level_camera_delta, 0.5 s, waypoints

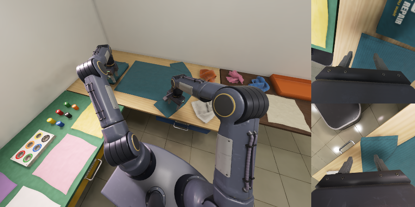R 124 604 413, 0 100 0, -68 0 74, 65. L -324 575 665, 0 100 0, 6 0 100, 65. Base. Head 29 54. Camera 1478, 0 81 58, 100 0 0

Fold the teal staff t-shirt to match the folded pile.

R491532502500503500491 L483543503500514500499
